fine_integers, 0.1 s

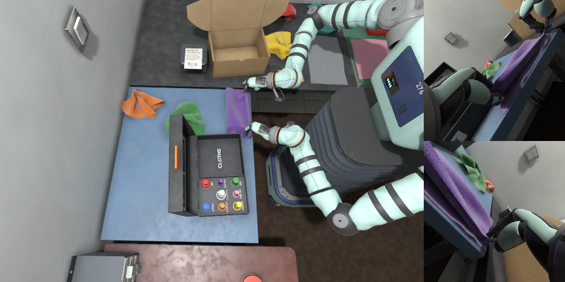R 478 -223 23, 34 -24 -91, 93 -8 37, 0, tips 13 27 104, 18 37 104, 4 32 102. L 480 -16 23, 38 -18 -91, -82 38 -42, 0, tips 15 -33 105, 18 -42 106, 2 -38 105. Base. Camera 647 379 870, -2 -39 -92, -100 1 2
47756,-22340,2292,20421,17975,1433,0,1260,2710,10378,1767,3670,10357,406,3247,10174,47955,-1592,2321,-15398,24162,-5279,0,1475,-3268,10541,1766,-4224,10554,228,-3764,10547,0,0,0

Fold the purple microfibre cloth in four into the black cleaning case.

47730,-22305,2165,20441,17900,1382,0,1523,4911,9468,1504,2302,9627,390,3007,10051,47895,-1504,2191,-15396,24127,-5400,0,1491,-5520,9582,1607,-2741,9891,378,-3195,10181,-27,1,-1
